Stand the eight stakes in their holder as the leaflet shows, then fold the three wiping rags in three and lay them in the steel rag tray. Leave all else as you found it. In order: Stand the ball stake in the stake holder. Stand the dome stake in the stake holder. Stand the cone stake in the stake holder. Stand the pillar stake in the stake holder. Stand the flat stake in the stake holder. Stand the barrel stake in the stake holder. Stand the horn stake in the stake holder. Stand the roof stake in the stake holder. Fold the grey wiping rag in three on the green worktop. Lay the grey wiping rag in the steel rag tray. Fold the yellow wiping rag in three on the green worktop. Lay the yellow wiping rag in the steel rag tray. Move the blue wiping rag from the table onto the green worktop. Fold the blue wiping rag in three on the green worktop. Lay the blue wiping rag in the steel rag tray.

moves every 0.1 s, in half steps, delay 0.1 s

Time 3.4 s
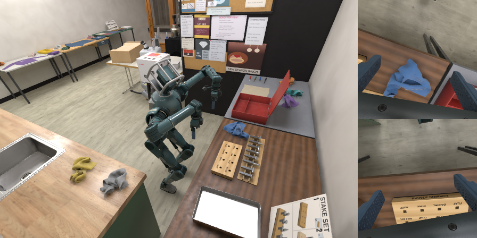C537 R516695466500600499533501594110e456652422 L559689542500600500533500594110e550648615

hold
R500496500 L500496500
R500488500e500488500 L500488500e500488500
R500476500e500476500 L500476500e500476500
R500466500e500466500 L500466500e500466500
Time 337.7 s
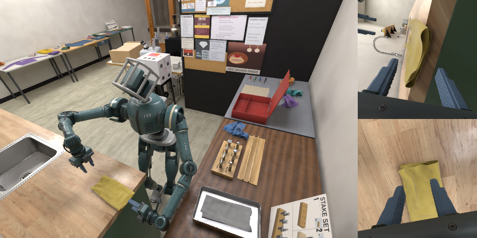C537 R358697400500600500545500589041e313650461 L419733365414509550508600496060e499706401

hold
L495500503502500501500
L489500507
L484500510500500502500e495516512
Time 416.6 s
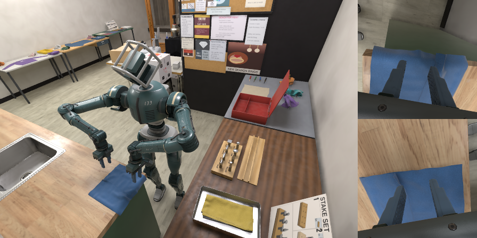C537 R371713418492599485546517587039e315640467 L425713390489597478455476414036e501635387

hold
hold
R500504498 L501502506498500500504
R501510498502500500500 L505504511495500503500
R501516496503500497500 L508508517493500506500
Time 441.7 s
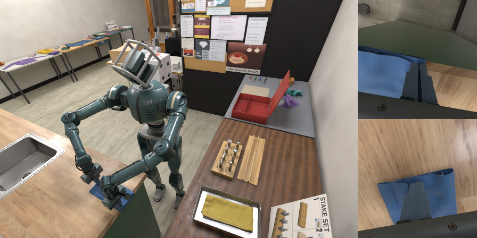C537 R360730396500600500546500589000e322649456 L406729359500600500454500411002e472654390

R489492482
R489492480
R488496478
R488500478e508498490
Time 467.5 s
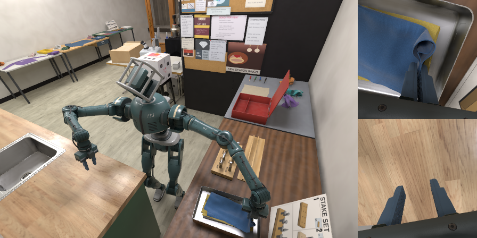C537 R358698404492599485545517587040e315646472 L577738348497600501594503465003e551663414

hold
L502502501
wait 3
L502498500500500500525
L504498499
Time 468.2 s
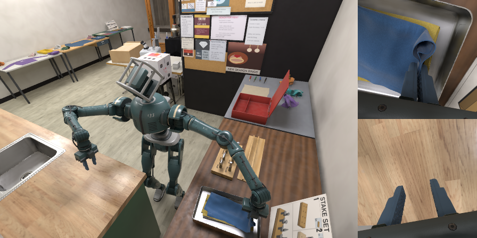C537 R358698404492599485545517587040e315646472 L577738348497600501594503465003e551664414

L503498497
L503496497
L504492499
L504486499
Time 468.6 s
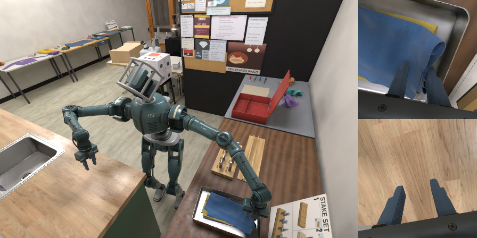C537 R358698404492599485545517587040e315646472 L578738348497600501594503465028e551664414

L504478499500500498500
L503472497499500496500
L502466500499500496500
L498460500
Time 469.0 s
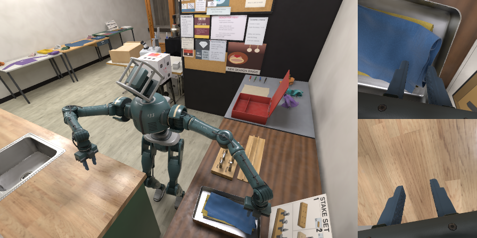C537 R358698404492599485545517587040e315646472 L579733347498600501594502465028e551662415

L492458502500500498500
L487460505
L481464507
L475468508
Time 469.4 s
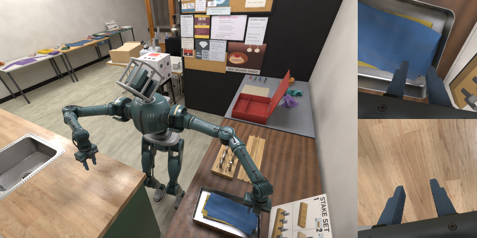C537 R358698404492599485545517587040e315646472 L577724348500600500594500465028e554659418

L467474510
L464478511
L460480512
L458482514
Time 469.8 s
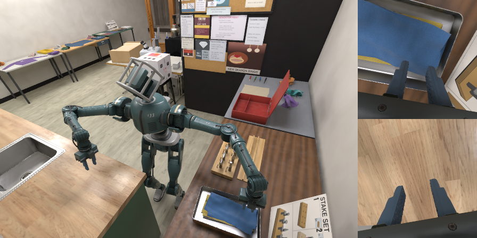C537 R358698404492599485545517587040e315646472 L571718350500600500594500465028e558659424

L458486514
L458486512
L460486512
L464486513
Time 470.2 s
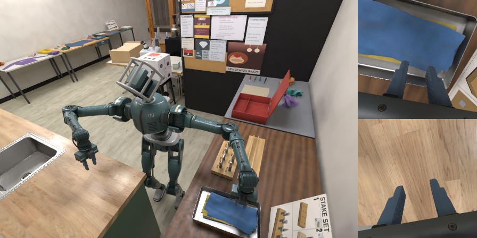C537 R358698404492599485545517587040e315646472 L562714352500600500594500465028e560660428

L471488509
L477492508
L483496506
L488496503
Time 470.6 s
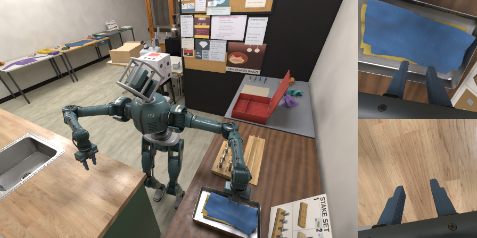C537 R358698404492599485545517587040e315646472 L555712354500600500594500465028e561661429

L494498501
hold
hold
L500506500500502502540
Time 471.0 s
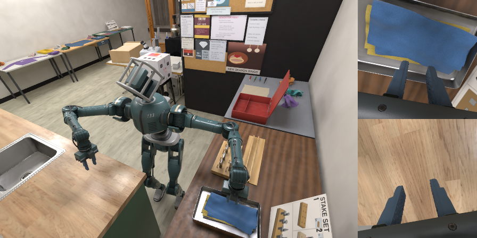C537 R358698404492599485545517587040e315646472 L553711355500600500594500465028e561661429

L498512500500502500540
L496520499500504500540
L496526499500506500540
L496532499500508500540
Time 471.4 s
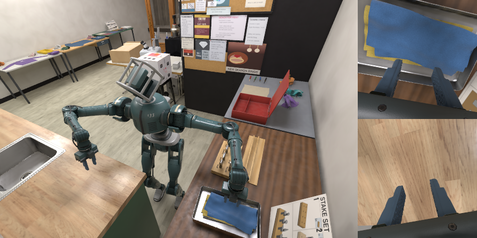C537 R358698404492599485545517587040e315646472 L553715355500600500593500463052e561661429

L494536499498508500540
L494538499498508500534
L496540501500508500500
L496538499500508500500
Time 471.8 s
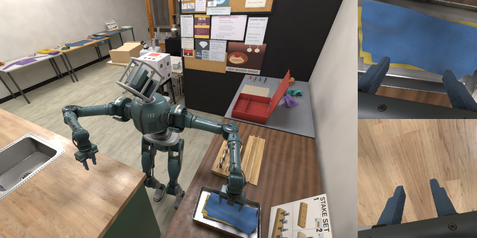C537 R358698404492599485545517587040e315646472 L552723355500600500590500457088e561662429

L494538499500508500500
L494540499500508500500
L496538499500508500500
L498536499
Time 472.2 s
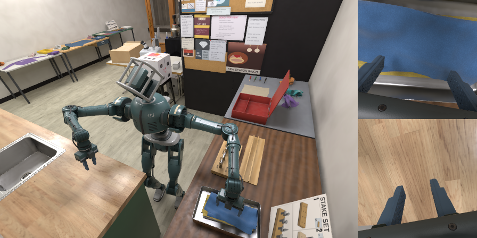C537 R358698404492599485545517587040e315646472 L550732354500600500588500452100e560662428

L498536500500504500500
L498532500
L498528500
L500524500
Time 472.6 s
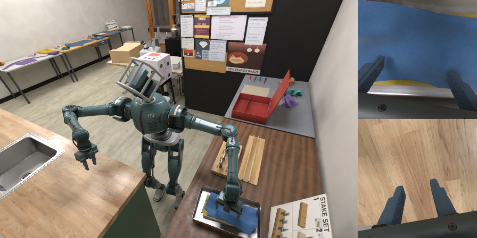C537 R358698404492599485545517587040e315646472 L550739354500600500586500449100e559663426

L500522500
L500518500
L500514500
L500512500
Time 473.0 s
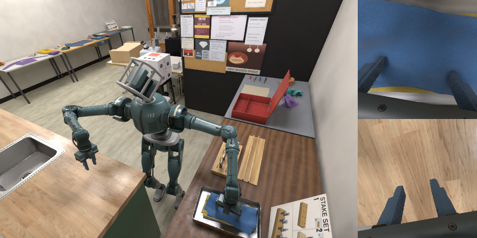C537 R358698404492599485545517587040e315646472 L550743354500600500586500449100e558663425

L500512502
hold
hold
hold
hold
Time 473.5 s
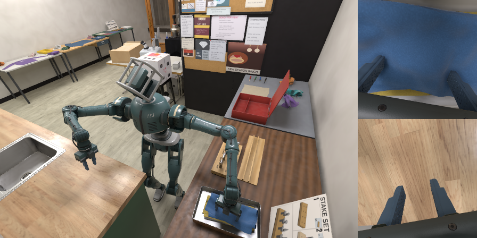C537 R358698404492599485545517587040e315646472 L550745354500600500586500449100e558663424

L500500500
L500498500
L502498500
L502498500
L501498498500498502500
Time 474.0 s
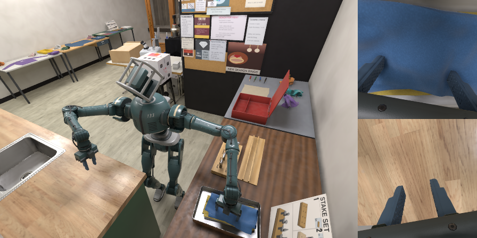C537 R358698404492599485545517587040e315646472 L550745354500600500586500449100e558663424

hold
L502500500500496500500
L504500499500494500500
L505500497500494500500
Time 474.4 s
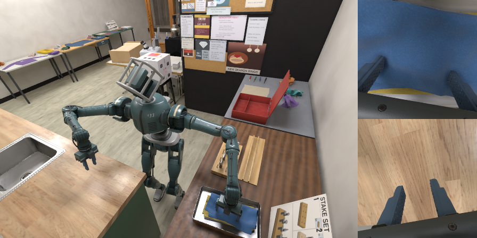C537 R358698404492599485545517587040e315646472 L550744354500600500587500451100e558663424

L503500497500496500500
L501502498500496500500
L504502499500496500500
L504500499
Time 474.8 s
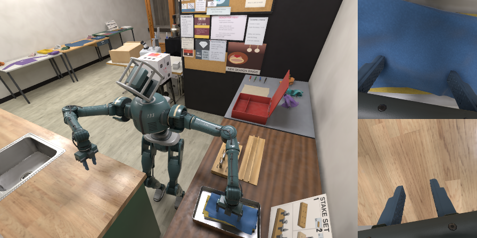C537 R358698404492599485545517587040e315646472 L551744353500600500589500455100e558663424

L502500500500498500500
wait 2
L500502500
hold
L500504500
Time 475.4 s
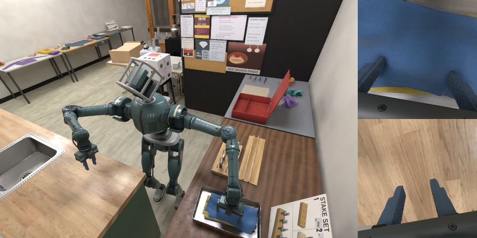C537 R358698404492599485545517587040e315646472 L551745353500600500590500456100e558663424

hold
L502502500500498500500
hold
L504502499500496500500
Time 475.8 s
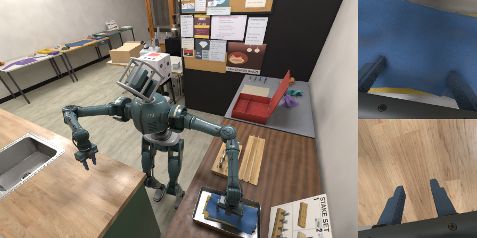C537 R358698404492599485545517587040e315646472 L552745353500600500590500456100e558663423

L504502499
L503502497500496500500
L503502497502496500500
L503500497502496500500
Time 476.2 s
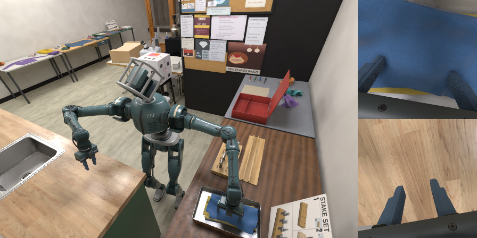C537 R358698404492599485545517587040e315646472 L552745353500600500591500458100e558663423

L502500500500496500500
L502502500
L502502500500498502500
hold
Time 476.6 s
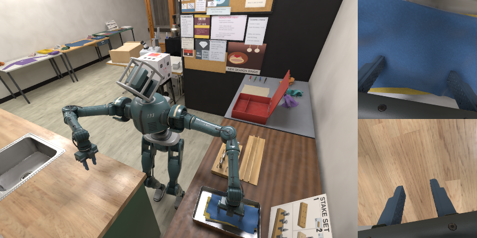C537 R358698404492599485545517587040e315646472 L553745353500600500592500461100e557663423

L502500500500498500500
hold
L500502500
hold
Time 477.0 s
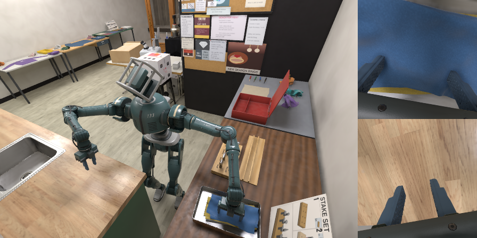C537 R358698404492599485545517587040e315646472 L553745353500600500592500462100e557663423

L498502500
L496502501500502500500
L494500501500504500500
L493500504
L493502504500504502500
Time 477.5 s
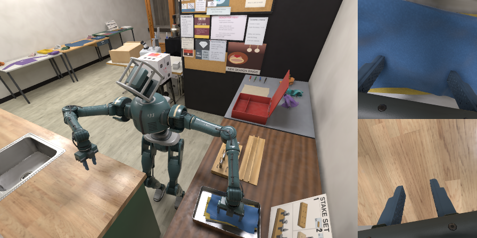C537 R358698404492599485545517587040e315646472 L552745353500600500592500460100e558663423

L493502504500504502500
L491500504500504500500
L491500504500504500500
L491502504500504500500
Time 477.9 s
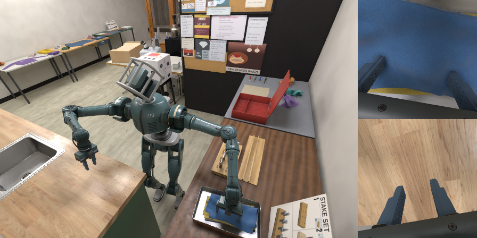C537 R358698404492599485545517587040e315646472 L551745354500600500591500458100e558663424

L493502504500504500500
L493500504502504501500
L492500502502504501500
L494502501
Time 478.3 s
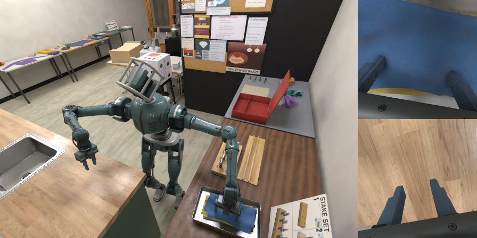C537 R358698404492599485545517587040e315646472 L549745354500600500589500455100e558663424

L496502501500502500500
hold
hold
L500500500
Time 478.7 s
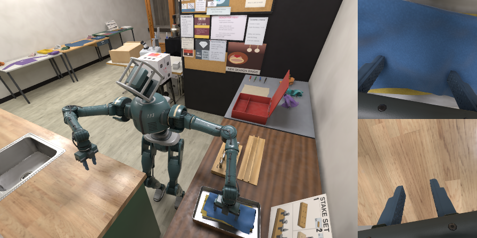C537 R358698404492599485545517587040e315646472 L548745355500600500589500454100e558663424

L500498500
hold
L502500500500498500500
L504500499500496500500
L503500497500494500500
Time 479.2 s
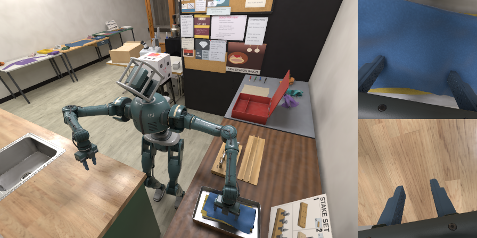C537 R358698404492599485545517587040e315646472 L548745354500600500589500455100e558663424

L503500497500494500500
L503500497500494500500
L505500497500494502500
L505500497500494502500
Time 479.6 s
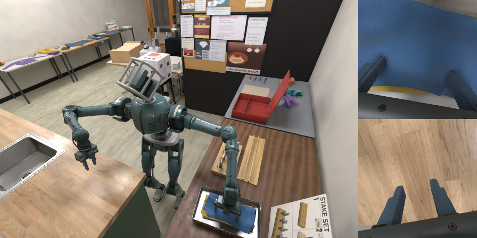C537 R358698404492599485545517587040e315646472 L549745354500600500591500458100e558663424

L505500497500494500500
L503500497
L504502499500496500500
L504502499500494500500
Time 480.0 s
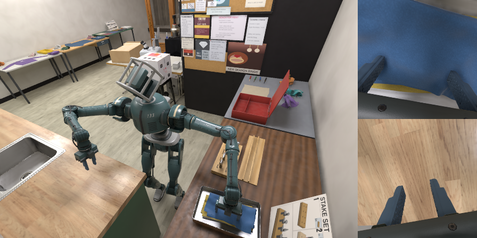C537 R358698404492599485545517587040e315646472 L550744353500600500592500462100e558663423

L503500497
L501500498500498500500
hold
hold
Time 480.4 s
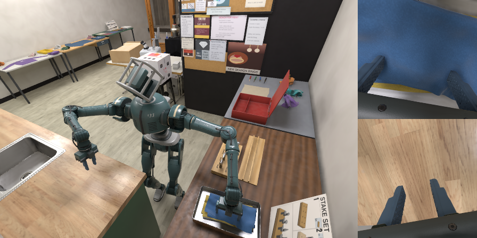C537 R358698404492599485545517587040e315646472 L551745353500600500594500465100e557663423

L502500500500498500500
hold
L504500499500496500500
L504500499500494500500
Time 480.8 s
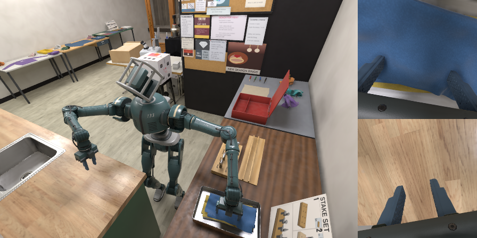C537 R358698404492599485545517587040e315646472 L551744353500600500594500466100e557663423

L506500499500494500500
L505502497500494500500
L503502497500494500500
L503500497500494500500
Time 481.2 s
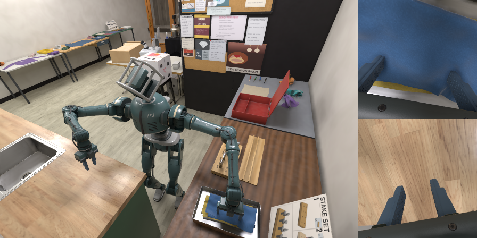C537 R358698404492599485545517587040e315646472 L552745353500600500595500470100e557663423

L506500499500492500500
L506500499500492500500
L506500499500494500500
L503500497500496500500
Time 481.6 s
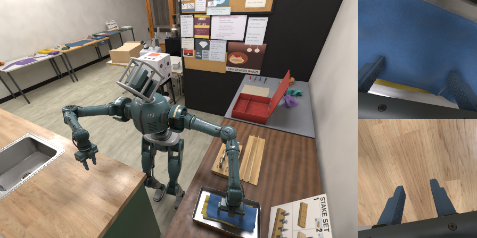C537 R358698404492599485545517587040e315646472 L553744352500600500597500475100e557663423

L503502497500496500500
hold
hold
hold
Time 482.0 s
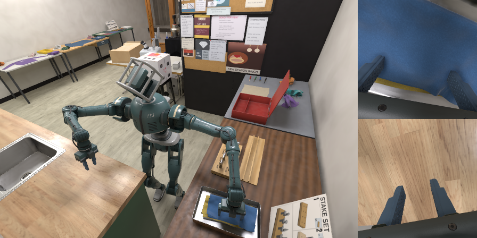C537 R358698404492599485545517587040e315646472 L554745352500600500598500478100e557664422

hold
hold
L500490500
L500480500
L498472500
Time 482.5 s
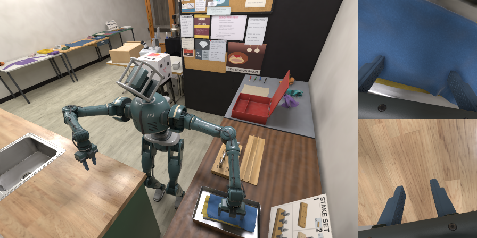C537 R358698404492599485545517587040e315646472 L554743352500600500598500478100e557663423

L496464501
L494454501
L493446504
L485440506500502500500
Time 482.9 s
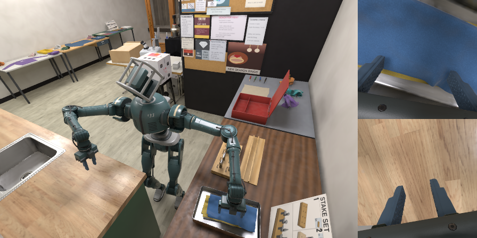C537 R358698404492599485545517587040e315646472 L553734352500600500598500478100e559662426

L478438510
L470440513502504500500
L461442518502504500500
L455446519500504500500
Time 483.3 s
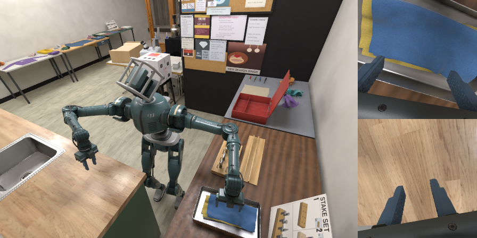C537 R358698404492599485545517587040e315646472 L548722354500600500597500476100e560662428

L451448520500506500500
L449452521
L446458523502504501500
L442466524502504501500
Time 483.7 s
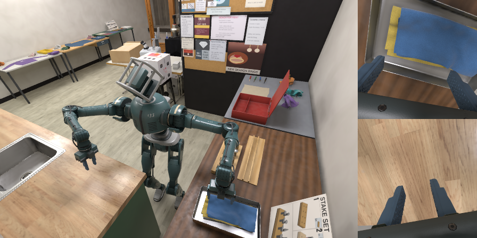C537 R358698404492599485545517587040e315646472 L538710358500600500596499473100e561661430

L438470525500504500500
L435478528
L433482529500502502500
L433486529502502501500
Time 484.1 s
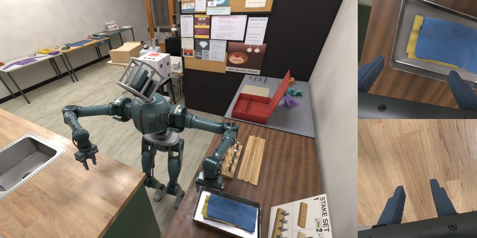C537 R358698404492599485545517587040e315646472 L524704363500600500596499471100e560660428

L431488531e488486484
L431490531500502500500e487482482
L431488529500504500500
L431490529
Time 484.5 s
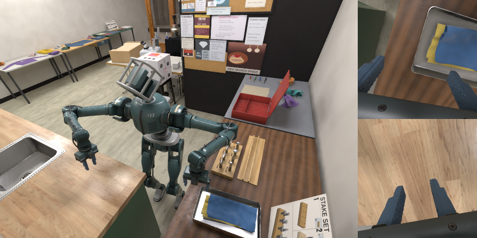C537 R358698404492599485545517587040e315646472 L509701370500600500595500470100e558658425

L433490529
L439490527500502502500
L444490524
L451492520
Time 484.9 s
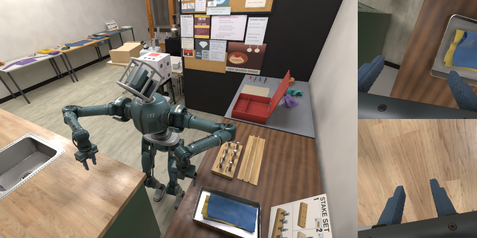C537 R358698404492599485545517587040e315646472 L494698376500600500595500468100e554654419

L457494519502502500500
L465494515e481482482
L472494513e485482487
L480496509
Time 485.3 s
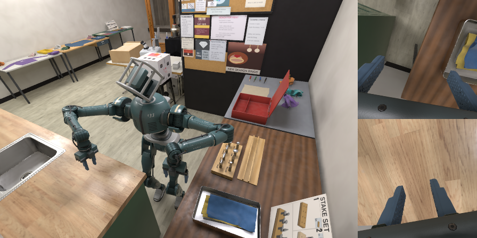C537 R358698404492599485545517587040e315646472 L484697379500600500594500467100e550651414

L485498506
hold
hold
hold
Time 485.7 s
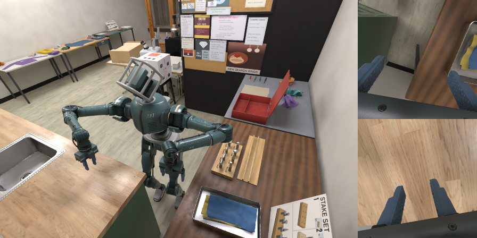C537 R358698404492599485545517587040e315646472 L480696381500600500594500467100e548649413

hold
hold
hold
hold
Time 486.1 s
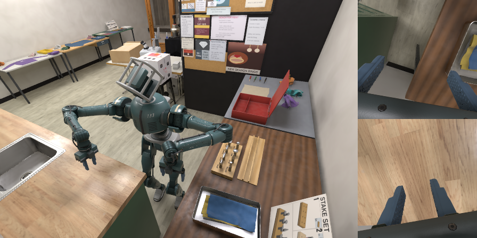C537 R358698404492599485545517587040e315646472 L480696381500600500594500467100e548649413

hold
hold
hold
hold
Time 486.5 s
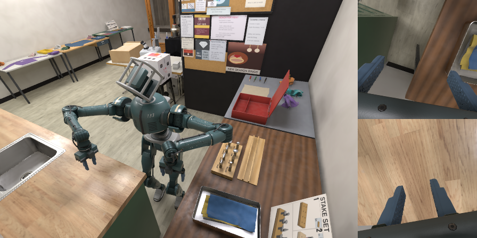C537 R358698404492599485545517587040e315646472 L480696381500600500594500467100e548649413

done
